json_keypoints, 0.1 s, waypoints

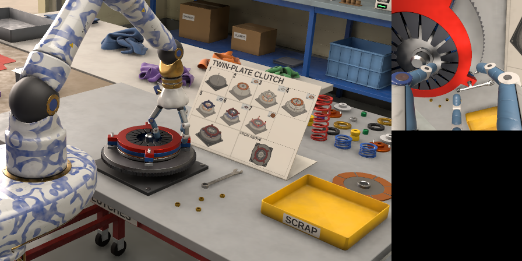R 555 12 115, 6 -7 -100, 71 -70 9, 85, tips 0 -51 146, 44 25 147, -44 25 147. Base. Camera -721 -1141 822, 71 60 -37, 66 -75 6
{"arm": {"points": [547.5, 20.4, 234.4, 517.5, 49.0, 110.1, 591.9, -25.1, 119.9], "thumb": [0.0, -51.0, 146.2], "index": [43.7, 25.5, 147.0], "middle": [-43.8, 25.3, 146.9]}, "base": [0.0, 0.0, 0.000]}

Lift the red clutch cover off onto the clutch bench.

{"arm": {"points": [547.0, 20.4, 226.1, 517.8, 49.5, 101.7, 592.0, -25.0, 111.7], "thumb": [0.0, -51.2, 146.1], "index": [43.9, 25.8, 147.0], "middle": [-44.1, 25.4, 146.9]}, "base": [-0.3, 0.1, 0.001]}
